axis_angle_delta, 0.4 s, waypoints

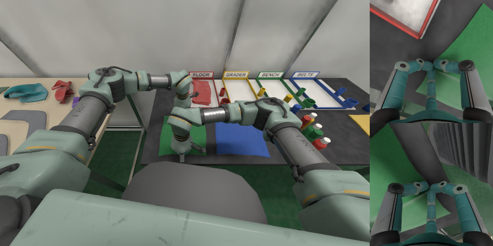R 334 56 831, -8 -1 -100, -62 78 4, 4, tips 0 -15 140, 6 3 138, -6 4 138. L 588 93 831, 8 1 -100, -36 -93 -4, 1, tips 0 14 139, 5 -3 135, -6 -3 136. Base. Head 8 52. Camera 102 11 1381, 61 9 -79, 14 -99 0

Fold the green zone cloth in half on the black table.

right position: 0.2 0.0 -0.1; rotation: 0.78 0.57 0.24 0.3; gripper: 2.8; thumb: 0.0 -1.5 0.7; index: 1.1 0.7 0.8; middle: -1.1 0.6 0.8
left position: -0.3 0.0 0.0; rotation: 0.20 -0.93 0.30 0.2; gripper: 1.0; thumb: 0.0 0.2 0.4; index: 0.7 -0.4 0.7; middle: -0.7 -0.4 0.7
base: 0.0 0.0 0.0
